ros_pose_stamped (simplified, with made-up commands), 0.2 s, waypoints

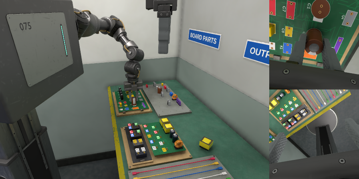R 455 4 487, 0 0 -100, 0 -100 0, 110. L 255 507 52, 0 2 -100, 92 39 1, 29. Base. Camera 473 -439 564, -20 89 -42, 98 20 -3
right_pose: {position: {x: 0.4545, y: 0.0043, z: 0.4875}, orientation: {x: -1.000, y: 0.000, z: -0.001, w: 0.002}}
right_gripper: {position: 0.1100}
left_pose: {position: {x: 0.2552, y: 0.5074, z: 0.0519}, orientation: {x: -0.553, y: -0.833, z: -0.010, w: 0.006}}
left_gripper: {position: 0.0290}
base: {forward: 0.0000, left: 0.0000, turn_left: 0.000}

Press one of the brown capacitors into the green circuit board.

right_pose: {position: {x: 0.4570, y: 0.0082, z: 0.4885}, orientation: {x: -1.000, y: 0.000, z: 0.000, w: 0.000}}
left_pose: {position: {x: 0.2562, y: 0.5110, z: 0.0477}, orientation: {x: -0.553, y: -0.833, z: -0.010, w: 0.006}}
left_gripper: {position: 0.0005}
base: {forward: 0.0001, left: 0.0000, turn_left: 0.000}
